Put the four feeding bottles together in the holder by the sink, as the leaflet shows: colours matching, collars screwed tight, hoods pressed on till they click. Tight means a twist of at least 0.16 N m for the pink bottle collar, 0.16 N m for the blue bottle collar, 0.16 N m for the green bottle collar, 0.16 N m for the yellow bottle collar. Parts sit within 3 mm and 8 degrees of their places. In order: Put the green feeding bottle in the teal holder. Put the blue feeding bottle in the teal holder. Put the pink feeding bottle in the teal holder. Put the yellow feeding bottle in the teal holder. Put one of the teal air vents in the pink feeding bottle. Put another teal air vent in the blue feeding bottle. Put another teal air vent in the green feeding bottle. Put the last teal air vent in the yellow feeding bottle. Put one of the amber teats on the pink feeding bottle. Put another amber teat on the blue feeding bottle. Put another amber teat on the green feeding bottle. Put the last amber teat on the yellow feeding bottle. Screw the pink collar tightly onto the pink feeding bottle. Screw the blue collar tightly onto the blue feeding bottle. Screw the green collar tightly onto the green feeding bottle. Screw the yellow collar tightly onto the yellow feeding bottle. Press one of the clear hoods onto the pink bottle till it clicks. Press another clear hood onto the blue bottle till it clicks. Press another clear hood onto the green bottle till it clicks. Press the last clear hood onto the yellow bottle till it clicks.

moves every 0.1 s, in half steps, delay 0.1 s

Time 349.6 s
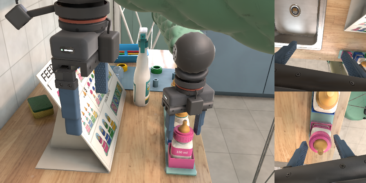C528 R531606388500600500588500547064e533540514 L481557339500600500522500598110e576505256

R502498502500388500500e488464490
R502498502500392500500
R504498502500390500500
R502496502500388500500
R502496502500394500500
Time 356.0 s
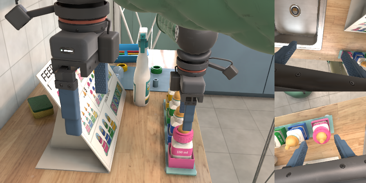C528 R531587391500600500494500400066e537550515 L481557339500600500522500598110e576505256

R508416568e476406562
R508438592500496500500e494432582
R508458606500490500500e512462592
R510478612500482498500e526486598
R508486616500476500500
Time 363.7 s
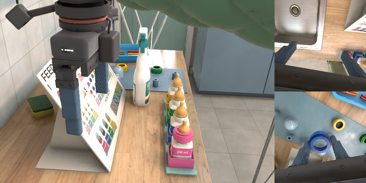C528 R471587523499600500579500561049e572516598 L481557339500600500522500598110e577505255

R534460416500464498500
R532472414500464498500
R532480416500464500500
R530482420498464500500
R530486424498464500500
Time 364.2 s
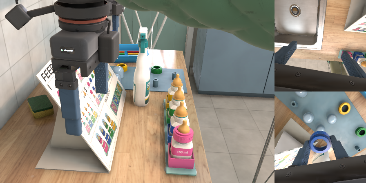C528 R479578500500600501554499584049e565514592 L481557339500600500522500598110e577505256

R528488424500464500500
R526490424500464500500
R526492422500464500500
R524496424500464500500e458500450
R522500424500464500500e458500448
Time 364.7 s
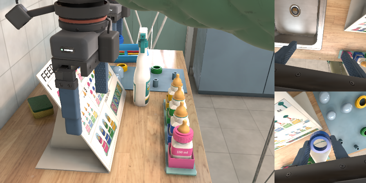C528 R485576479500600501522499597049e556513582 L481557339500600500522500598110e577505256

R520502428498464500500
R520506426498462500500
R518508426500464500500
R518512424500464500500
R518516424500464500500
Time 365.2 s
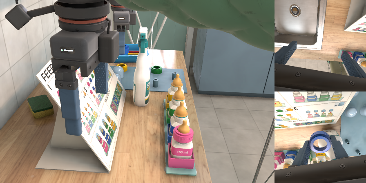C528 R490579458500600501488499599049e547514569 L481557339500600500522500598110e577504256

R518518426500464500500
R522520424500462500500
R530518426498464500500
R540516428498464500500
R548514430500464500500
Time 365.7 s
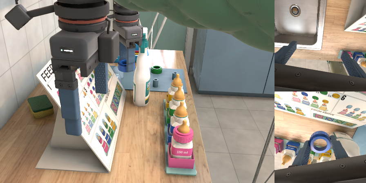C528 R497585436500600500452500588048e539517554 L481557339500600500522500598110e577505256

R560512434500464500500
R574508436500464500500
R584504444500466500500
R594504448500466500500
R596506454498468500500
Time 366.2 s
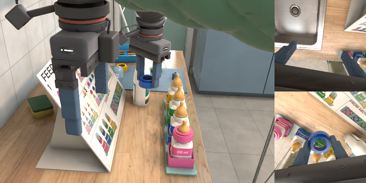C528 R517588419500600501426499568048e535519543 L481557339500600500522500598110e577505256

R590508458498472500500
R574514468500480500500
R552518478500486498500
R528512488
R512502496500498500500
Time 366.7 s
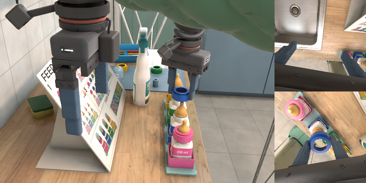C528 R533591411500600500416500554048e533522536 L481557339500600500522500598110e577505256

hold
hold
R500512502
R498528502
R498540502
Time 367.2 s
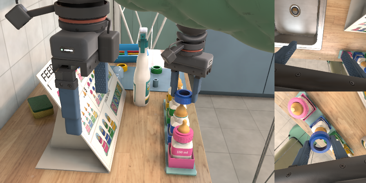C528 R533594411500600500416500554048e533524536 L481557339500600500522500598110e577505256

R500542502
R502536502
R504526502
R502518502
R502512502
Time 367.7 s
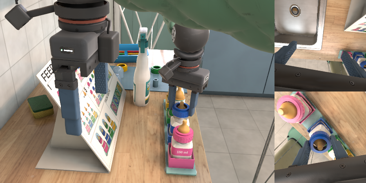C528 R532604411500600500416500554048e534529535 L481557339500600500522500598110e577505256

hold
hold
hold
R502500502500544500500
R502500502500590500500
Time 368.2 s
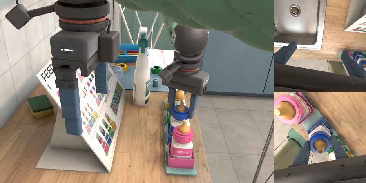C528 R532604411500600500423500563048e535530535 L481557339500600500522500598110e577505256

R504500502500608500500e516556500
R504500502500610500500
R502500502500608500500
R502500502500608500500
R502500502500608500500
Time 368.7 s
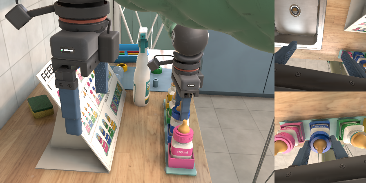C528 R532605411500600500512500599048e539543536 L481557339500600500522500598110e577505256

R502500502500608500500e522560494
R502500504500610500500
R504500504500608500500
R504500504500608500500e528560486
R504500502502610500500
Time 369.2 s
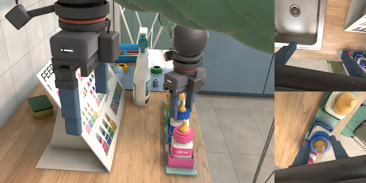C528 R532605411500600499594500535048e546559536 L481557339500600500522500598110e577505256

R502498502502608500500
R502498502500610500500e532564480
R504498504500608500500
R504498504500606500500
R504498502500606500500e538564470
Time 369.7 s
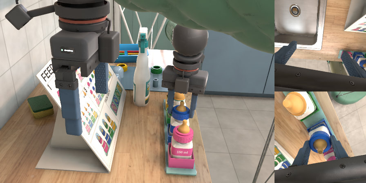C528 R532605411500600499585500447048e555575533 L481557339500600500522500598110e577505256

R504498502502610500500
R504498502502610500500
R502498502500608498500e546564458
R502498502500608498500
R504498502502608500500
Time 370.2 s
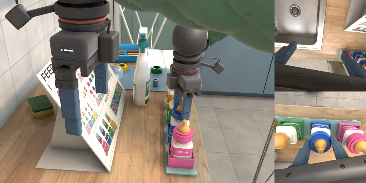C528 R532605411500600499500499400048e568593524 L481557339500600500522500598110e576505256

R504498502502608500500e524530468
R504498502500602500516e504506486
R502496502500560500500e486488498
R502496502502522500500e478480504
Re476476506
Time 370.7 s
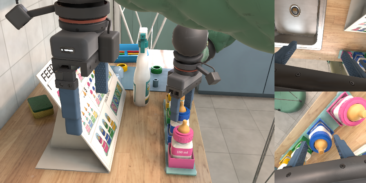C528 R532605411500600500437500422064e570595522 L481557339500600500522500598110e576505256

R504498502500488500500e474472510
R502498502500450500500
R502498502500412500500
R502496500500394498500
R504496502500388498500
